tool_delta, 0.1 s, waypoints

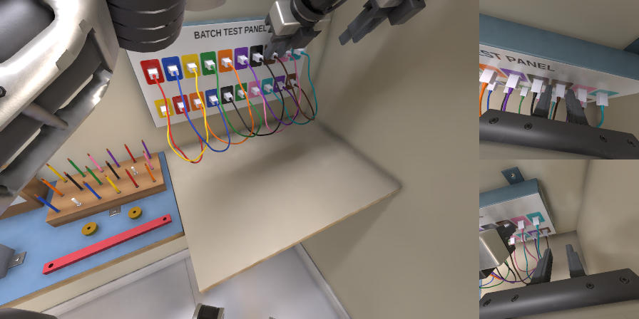R 244 100 473, -24 78 58, 92 -2 40, 26. L 86 141 505, -27 74 61, 91 0 41, 26. Base. Head 9 46. Camera 396, 0 71 70, 100 0 0

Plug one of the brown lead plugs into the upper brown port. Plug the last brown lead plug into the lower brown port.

R500499500 L499500500500500499500 B500500500 E499499
